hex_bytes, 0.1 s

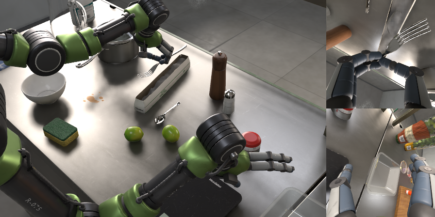R 204 766 656, 72 65 27, 70 -69 -21, 126, tips 0 -75 146, 12 74 147, -12 74 147. L -29 804 1192, 36 92 18, -89 28 37, 0, tips 0 5 128, 12 -6 131, -12 -4 129. Camera 916, -2 65 76, 100 3 0

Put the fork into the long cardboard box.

80080080080080080000080080080080080080080080080081A81A80C8037EF716FED800800800800800800800800800
